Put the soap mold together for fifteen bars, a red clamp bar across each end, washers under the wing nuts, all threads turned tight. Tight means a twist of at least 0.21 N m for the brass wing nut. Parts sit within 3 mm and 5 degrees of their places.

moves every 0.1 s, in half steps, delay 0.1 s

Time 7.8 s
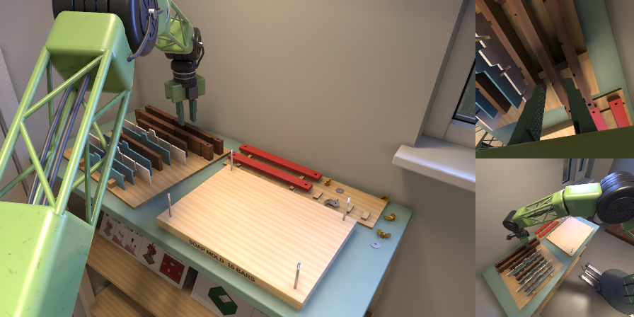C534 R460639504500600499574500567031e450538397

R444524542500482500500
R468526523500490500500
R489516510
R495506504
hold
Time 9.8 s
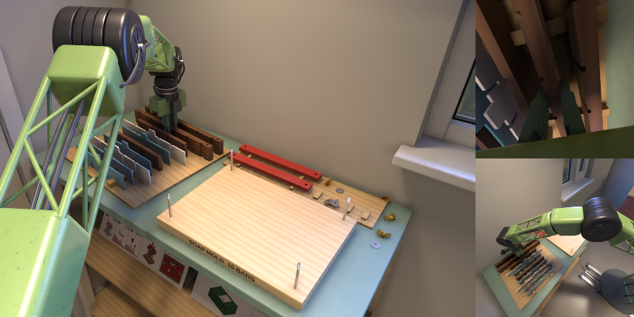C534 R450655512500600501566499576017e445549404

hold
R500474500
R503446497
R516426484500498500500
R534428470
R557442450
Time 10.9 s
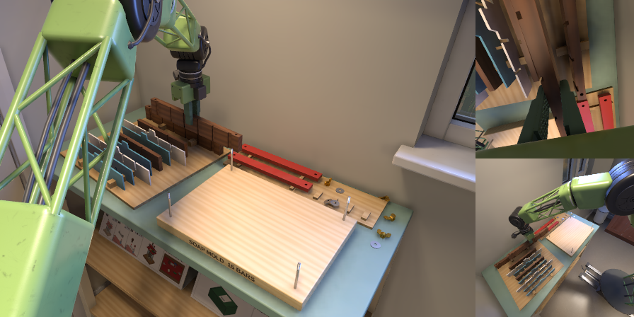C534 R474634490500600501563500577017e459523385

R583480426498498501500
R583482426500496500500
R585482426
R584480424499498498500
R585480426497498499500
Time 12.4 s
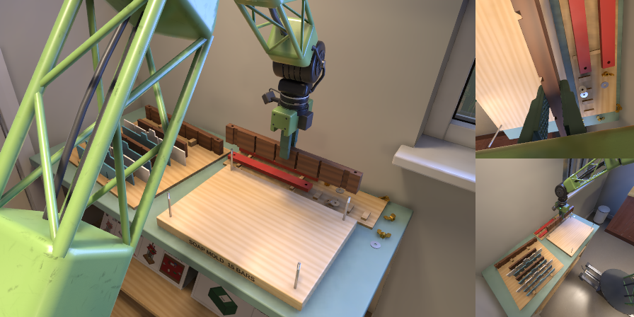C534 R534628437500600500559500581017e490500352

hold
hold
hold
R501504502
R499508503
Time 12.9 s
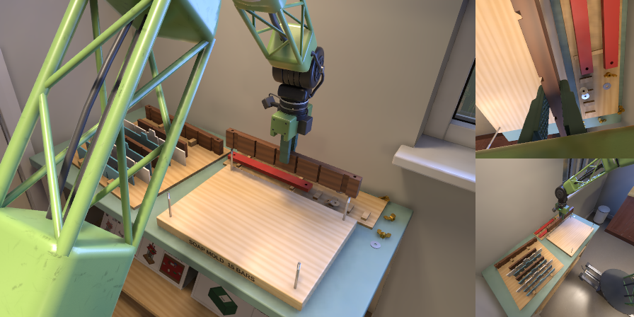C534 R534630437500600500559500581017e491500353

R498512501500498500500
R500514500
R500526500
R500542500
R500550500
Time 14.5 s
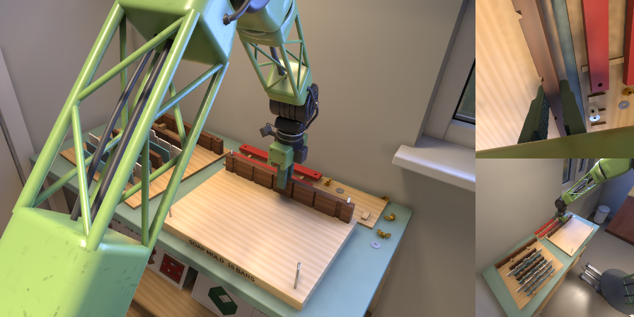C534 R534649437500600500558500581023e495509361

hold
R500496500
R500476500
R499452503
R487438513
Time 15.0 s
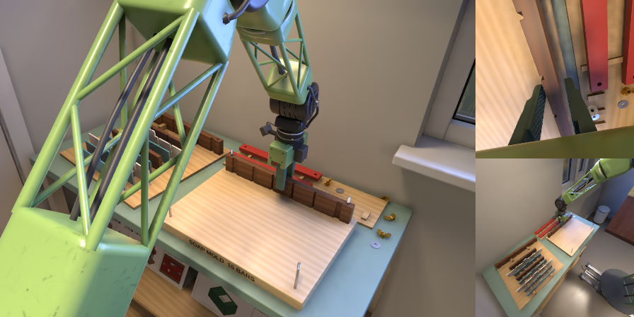C534 R534646437500600500558500581031e493506359

R473442528500502500500
R452460552
R435480570500502500500
R426498581500502500500
R426506581500502500500
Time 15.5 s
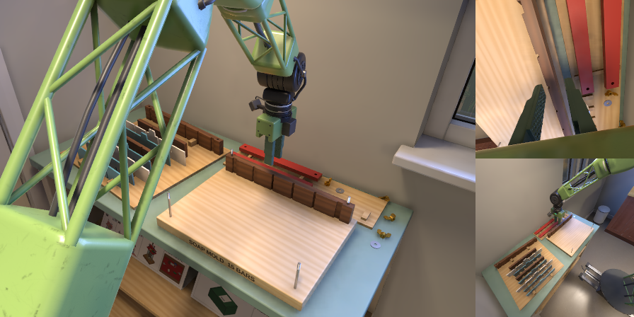C534 R522635450500600500559500581031e484507364

R425508580500502500500
R425506580500504500500
R427508579
R426508581
R425508580500502500500
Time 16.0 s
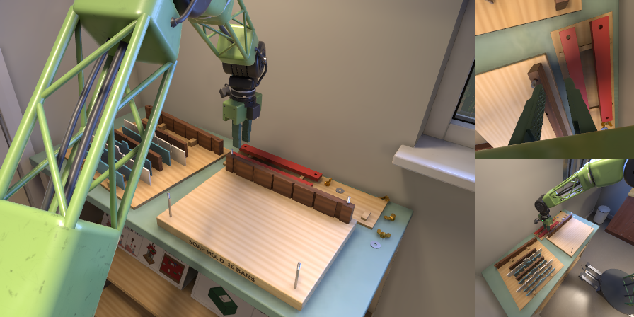C534 R502637471500600499561500579031e473517377

R425506580502504499500
R427508579
R427506579501502502500
R428508581501502502500
R426508581500502500500
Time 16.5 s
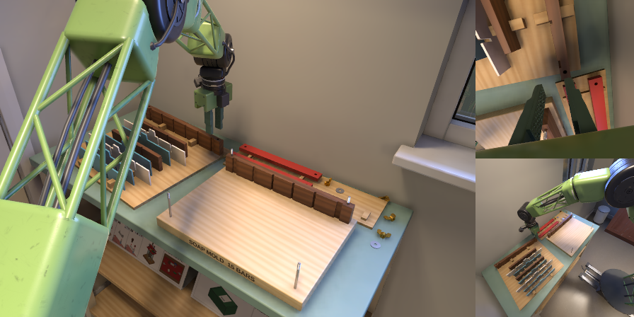C534 R482638492500600499563501578031e462530390

R425508580502502499500
R425510580502504499500
R426510577
R432516573500502500500
R451520554
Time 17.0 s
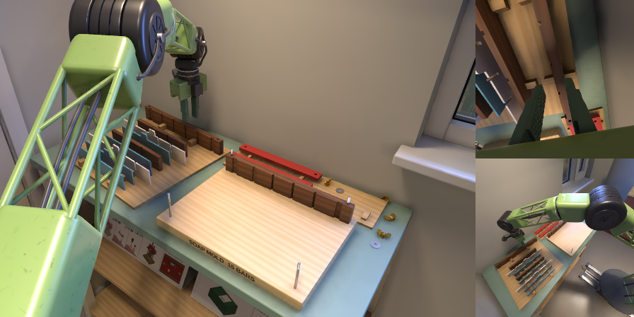C534 R462641514500600500565500576031e451550404

R471524533
R487514513
hold
hold
hold
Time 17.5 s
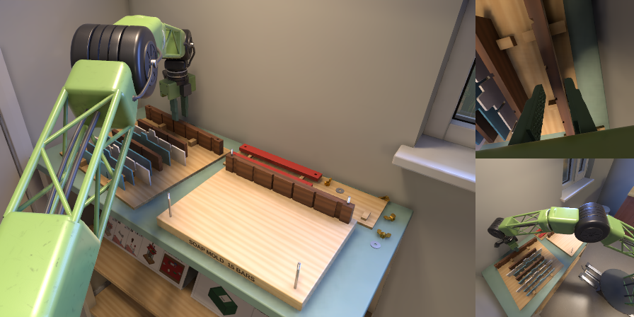C534 R457644520500600500565500576031e449557407

R503526501500502500500
R503548501
R503552501
R500536500503500501500
R500518500
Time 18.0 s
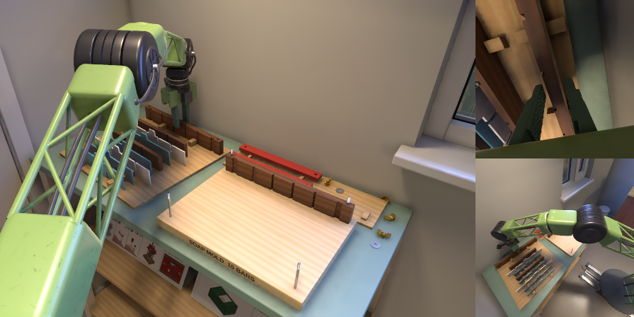C534 R457653520500600500566500575031e449560409

hold
hold
R500500500500500500469
hold
hold
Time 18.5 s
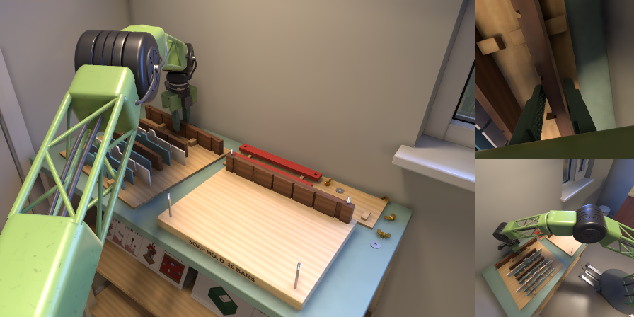C534 R457654520500600501566500575021e449560409

hold
hold
hold
hold
hold
R500474500
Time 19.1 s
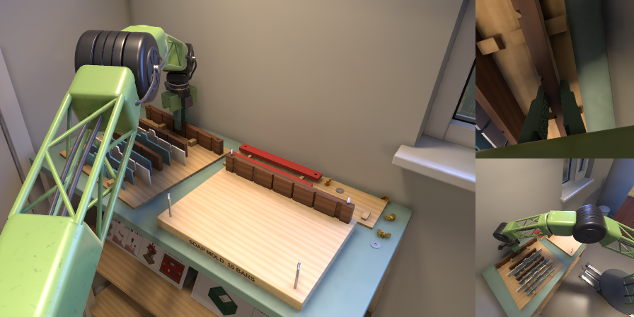C534 R457654520500600501566500575017e449560409

R501450497
R504430486500508500500
R508430474500518500500
R517442448500534500500
R522460427500548500500
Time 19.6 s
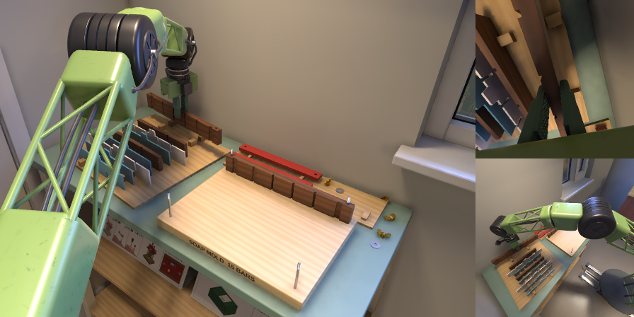C534 R459640514500600501576500565017e450547402

R526474413498556501500
R527480411498558501500
R529484410498558501500
R527482411498558501500
R525482412497558499500
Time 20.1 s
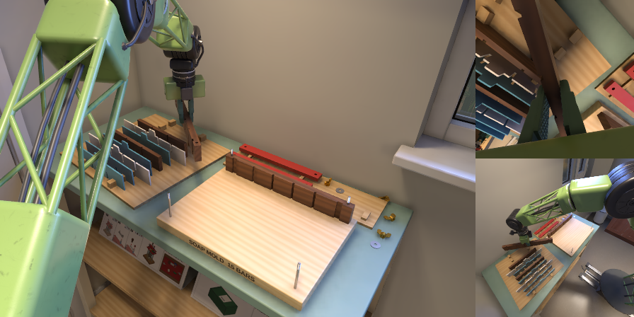C534 R466635491500600501599500517017e454523386

R528484413499558498500
R528484413500558500500
R527484411498558501500
R525484412498558501500
R528484413500558500500
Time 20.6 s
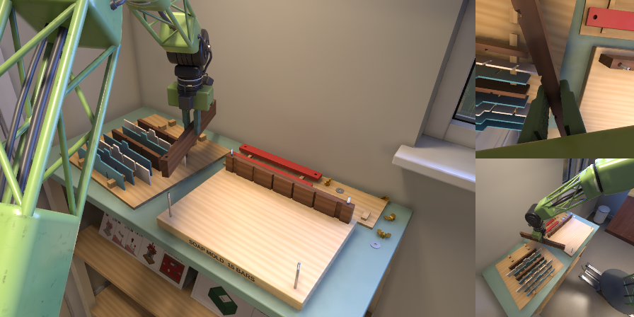C534 R473631467500600500593500463017e458506370

R530482412500556500500
R527484411498556501500
R525484412498558501500
R527484411498558501500
R528484413500558500500
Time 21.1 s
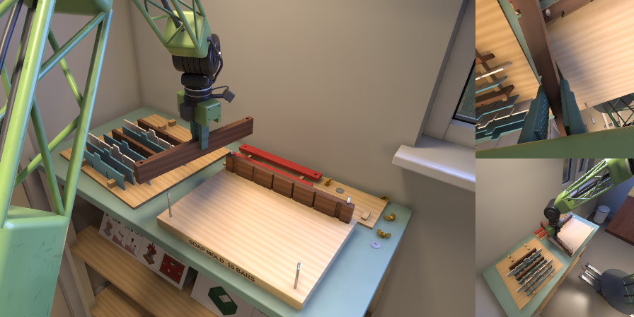C534 R481627443500600500561500420017e461493354

R528484413499558498500
R525484412497558499500
R525484412498558501500
R530484412500558500500
R527484411500558500500
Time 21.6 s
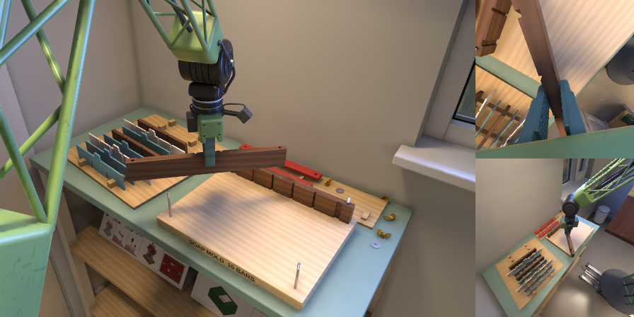C534 R489623419500600500510500400017e464482337

R527484411498558501500
R528486413498556501500
R528488413499556498500
R526496413499556498500
R522516425500550500500
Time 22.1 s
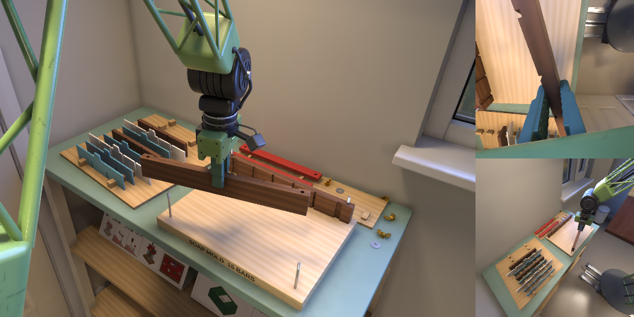C534 R496620396501600500457500410017e466474321

R517538444498538501500
R511542469498520501500
R504534488
R499520498
hold
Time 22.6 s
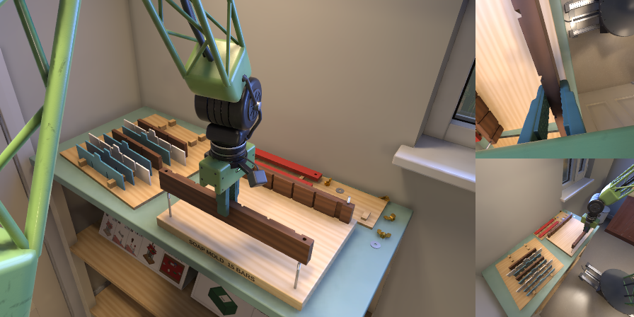C534 R498629388500600499442500419017e470475323

hold
hold
R501504502499502498500
R501510502
R501514502
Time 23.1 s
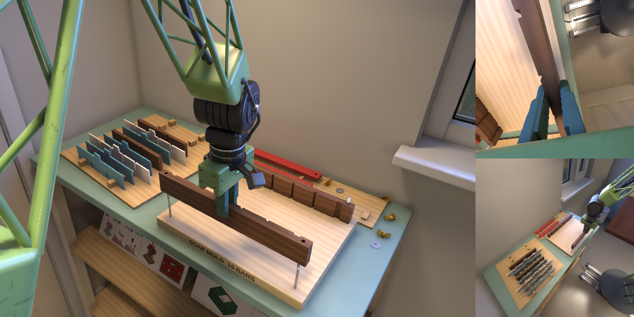C534 R498631388501600499441500419017e470476324

R502514499
R499526498
R499540498
R500548500
R500548500
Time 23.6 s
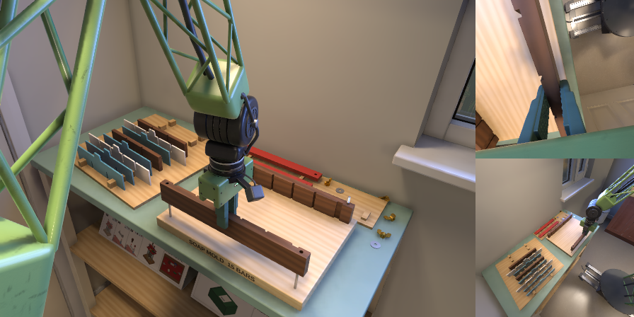C534 R498639388501600499441500419017e472479330

R499548498
R500546500
R500532500
R500518500
hold
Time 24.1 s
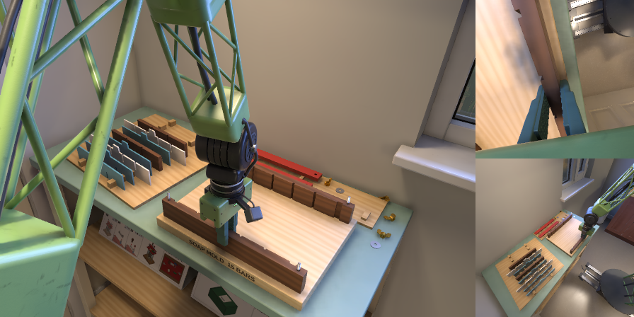C534 R498649388501600499441500419017e476485337

hold
hold
R500502500500500500513
hold
hold
hold
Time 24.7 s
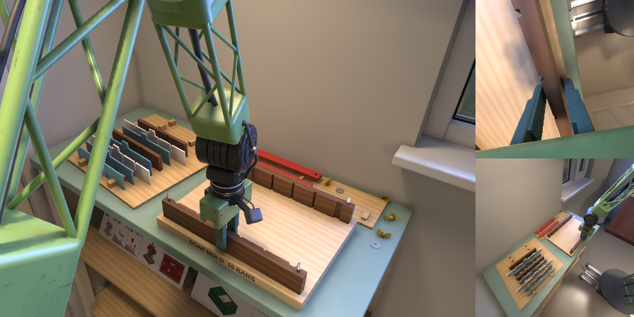C534 R498649388501600499441500419031e476485338

R499486498
R500460500
R495440510
R485434530
R473448558500502500494
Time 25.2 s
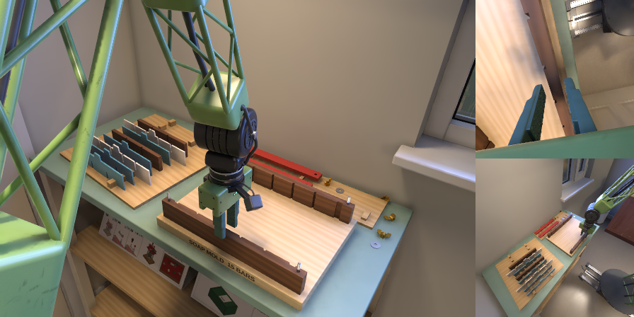C534 R497639391501600500441500419031e471480331

R462470582
R455490599500502500500
R450498603500502500500
R450500603
R450504605500502500500
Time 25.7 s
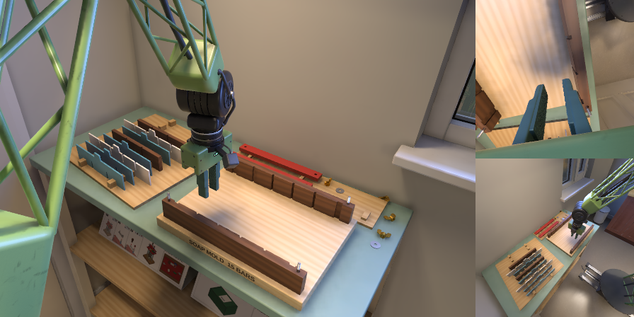C534 R485634415501600499440500420025e464485342

R452504604501504502500
R452502602
R452502602
R450502603502502499500
R450502603
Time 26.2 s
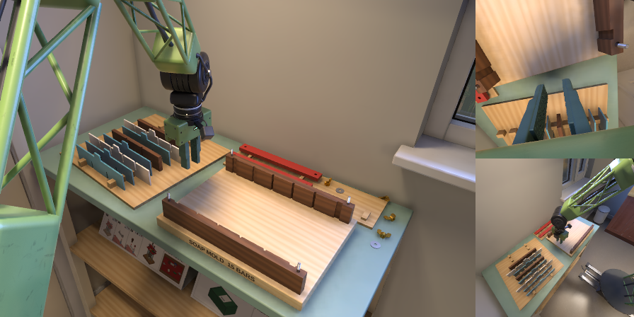C534 R472635443501600499438500422025e457495358

R452502602502502499500
R452504602
R452504602501502502500
R452502602501504502500
R452502602
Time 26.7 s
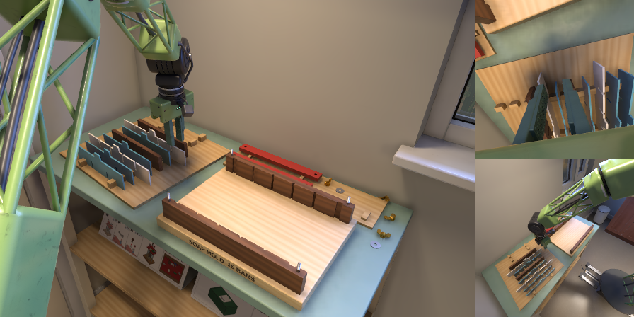C534 R459636471500600499436499423025e450510375

R450504603502502499500
R452506602
R453514600503502501500
R456526595
R464536577
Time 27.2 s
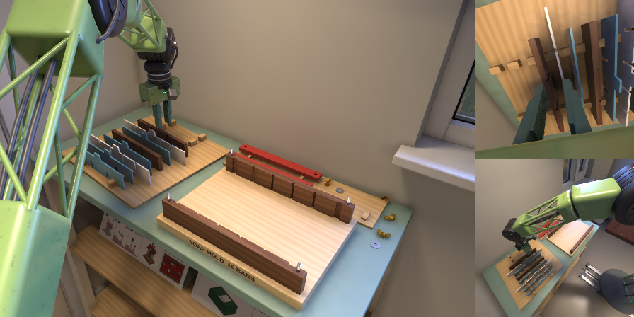C534 R446638498500600500435500424025e443529392

R479540545500502500500
R493530517
R497516505
hold
hold
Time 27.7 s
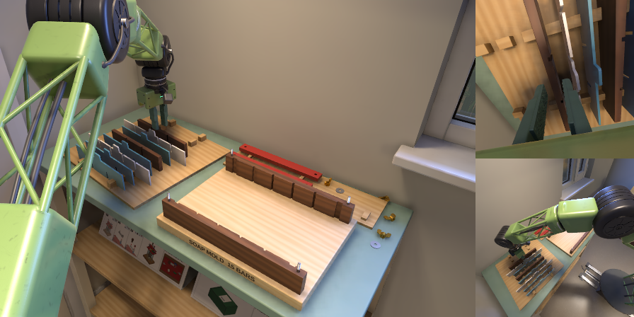C534 R443645504500600499434500425025e441538397

hold
R500524500502498499500
R499546503
R499552503
R500538500
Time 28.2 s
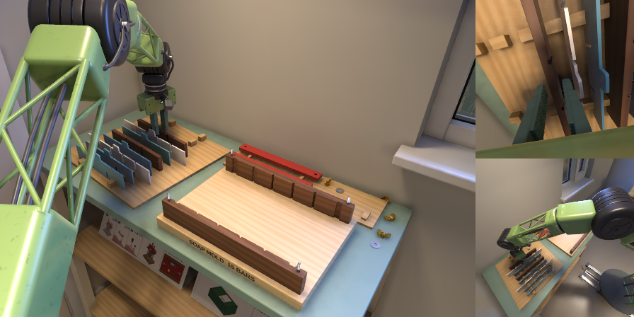C534 R443652504500600500435500424025e441540399

R500520500
hold
R500500500
R500498500500500500475
hold
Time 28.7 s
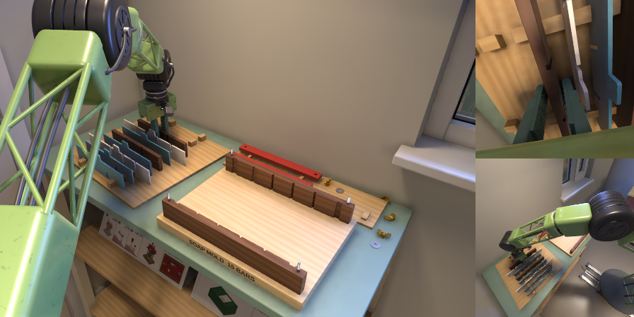C534 R443655504500600500435500424021e441542400

R500500500
hold
hold
hold
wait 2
R500474500
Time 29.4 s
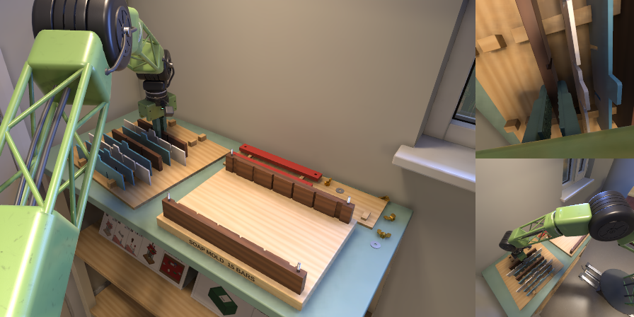C534 R443655504500600500435500424011e441542400

R501446497500498500500
R508418487500492500500
R516410473500482500500
R532418449500466500500
R544436429500452500500
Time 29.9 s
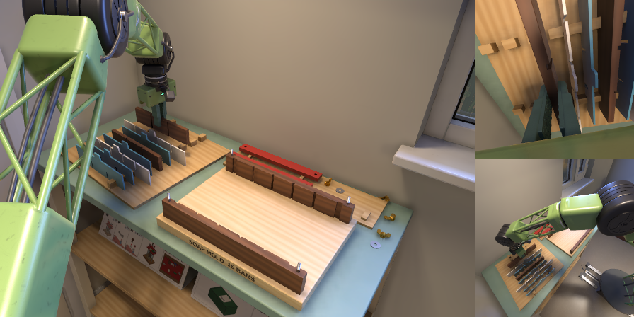C534 R445637500500600501443501418011e443528391

R552458415498444501500
R551466413498442501500
R553472413497440499500
R553474413499440498500
R553474413500440500500
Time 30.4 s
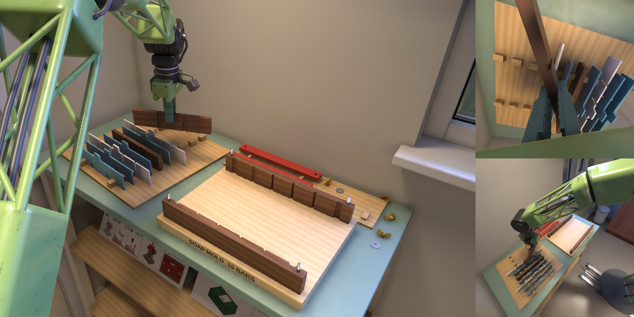C534 R459627478500600500492500400011e450508374

R553474413498440501500
R553474413498440501500
R553474413497442499500
R553474413498442501500
R553482413498440501500
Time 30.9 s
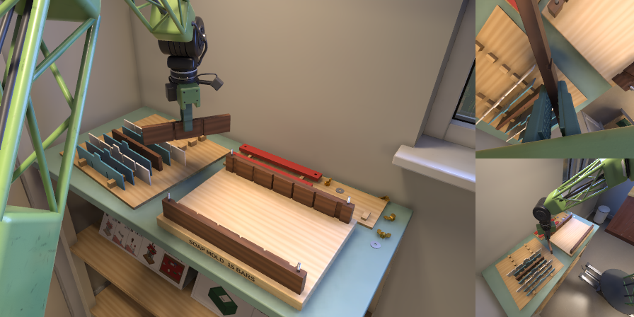C534 R473620454500600500546500411011e457494356

R552500415500442500500
R546522422499446498500
R532552445497462499500
R520574470498478501500
R509570489
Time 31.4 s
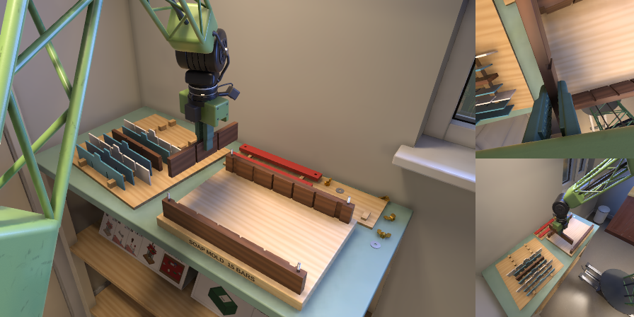C534 R485626435500600500580500440011e463490350

R503544497
R499520498
hold
hold
hold
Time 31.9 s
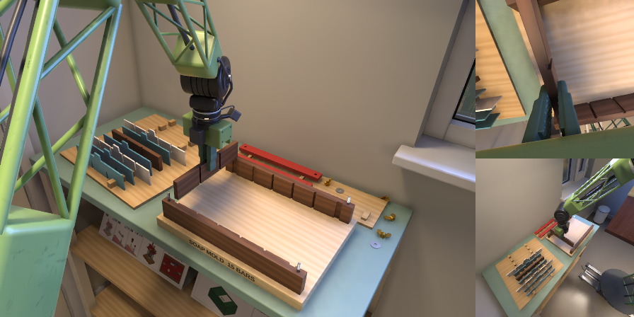C534 R485635434500600500581500441011e465493353

R498500501
R497504499502498499500
R497516499
R500524500
R500520500
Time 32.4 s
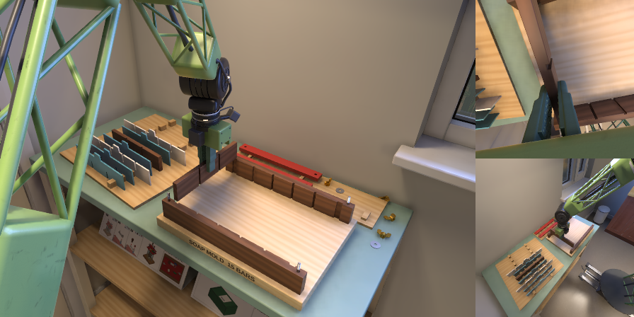C534 R485637434500600501581500442011e465494355

hold
hold
hold
R501518502
R501534502498502501500
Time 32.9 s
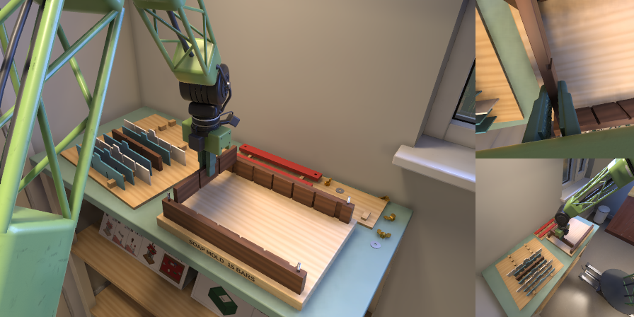C534 R485639434500600501581500442011e465495356

R501544502
R500540500
R499530498
R500522500
R500510500
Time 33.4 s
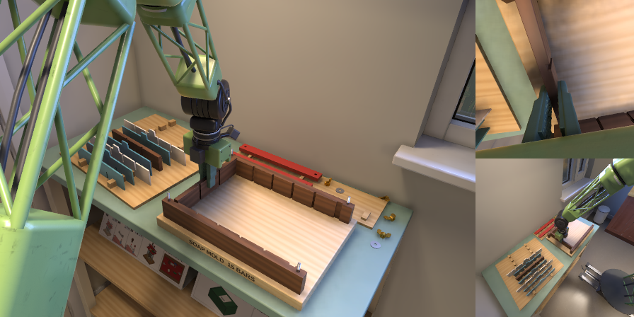C534 R485649434500600500581500441011e466499361

hold
hold
R500506500500500500514
hold
hold
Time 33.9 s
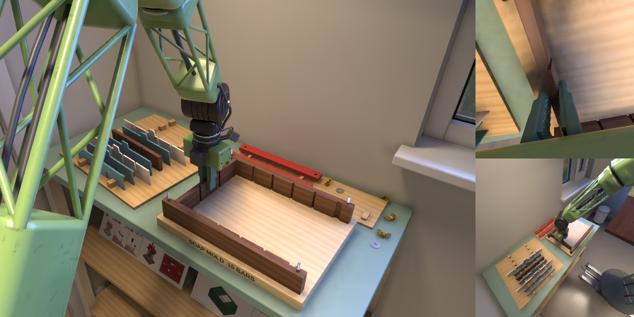C534 R485651434500600500581500441024e466500362

hold
R500486500
R500468500
R499450496
R497444491
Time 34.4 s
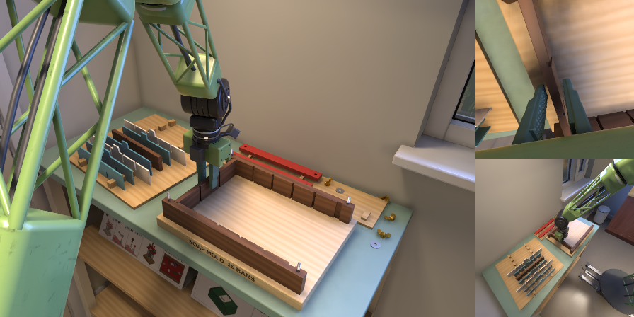C534 R485644434500600500581500441025e466497358

R493446473
R486452446
R483464436
R486476444
R491490465
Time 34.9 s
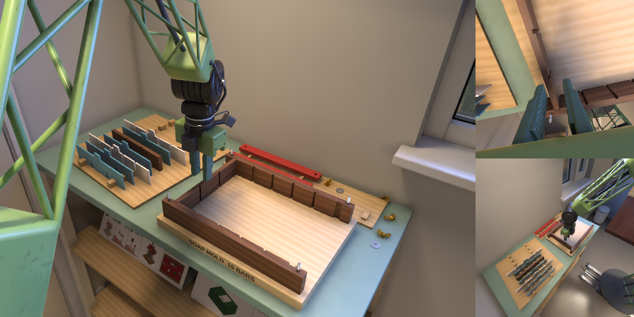C534 R482633422500600500581500441025e462486345

R497496484
R499500496
hold
hold
R500496500
R500484500e500484500
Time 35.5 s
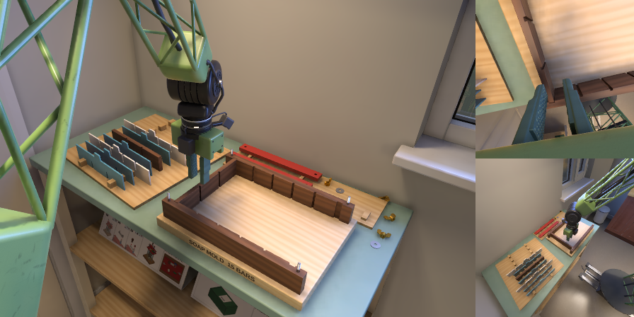C534 R481633420500600500581500441025e462485343

R500466500e500466500
R500452500e499454498
R500448500e498452494
R500452500e499454496
R501456502e499456498
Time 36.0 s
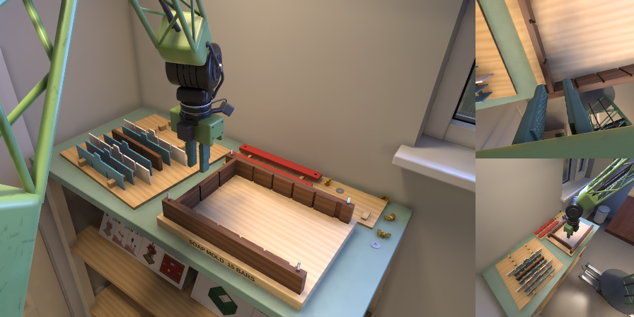C534 R481622420500600500581500441025e461474342

R501460502e501460502
R500464500e501460502
R500476500e503466508
R500490500
hold
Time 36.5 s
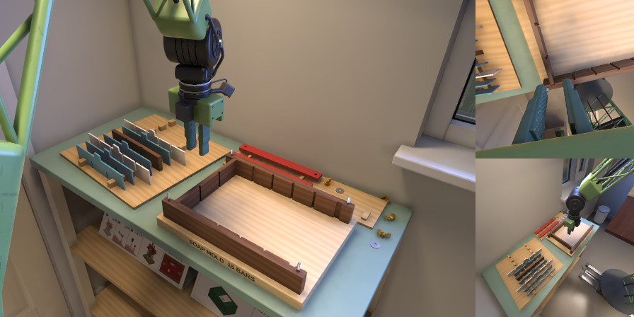C534 R481613420500600500581500441025e462465344

hold
hold
hold
B498501500
B489504499
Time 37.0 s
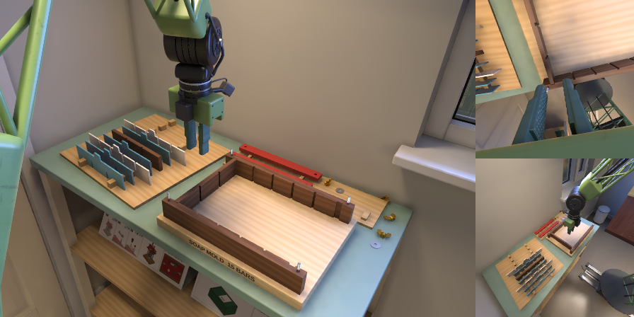C534 R481613420500600500581500441025e462466343

B475509498
B460514496
B451516496
B448517495
B451517496
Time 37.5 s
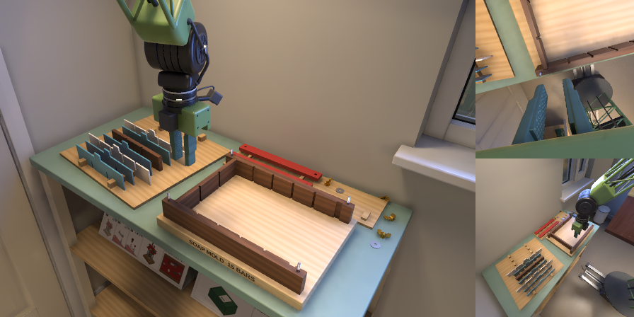C534 R472613404500600500580500440025e450466325

B460513497
B475508498
B491503499
hold
hold
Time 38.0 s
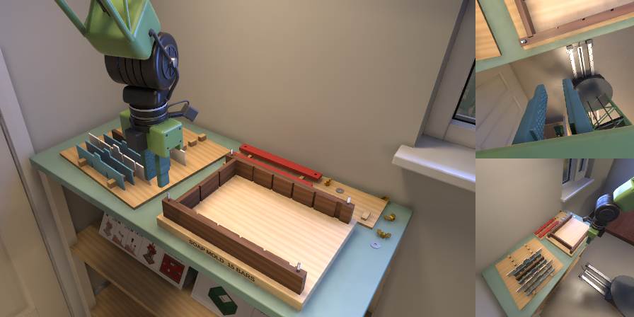C534 R464613391500600500580500440025e444466315

hold
hold
hold
hold
R491508524500490500500
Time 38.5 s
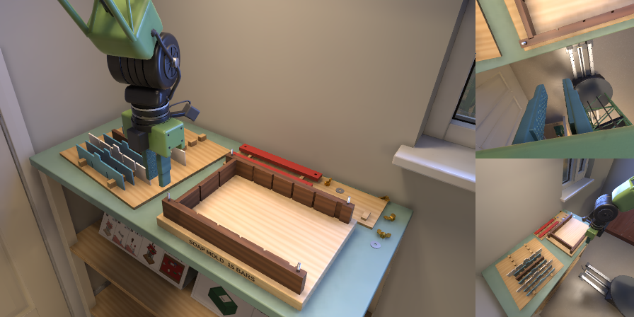C534 R465613391500600500580500440025e444466315

R479516551500476500500
R469524578500466500500
R463526590500458500500
R461530599500454500500
R458532602500454500500
